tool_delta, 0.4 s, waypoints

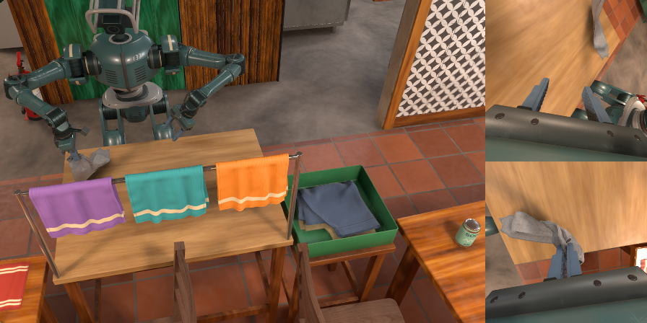R -642 1245 1316, 10 99 6, 22 3 -98, 5. L -291 1265 1495, -60 80 -9, -61 -37 70, 59. Base. Camera 2242, 1 69 72, 100 -1 0

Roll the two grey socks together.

R519489469496503500495 L500497500497507468500 B500500500
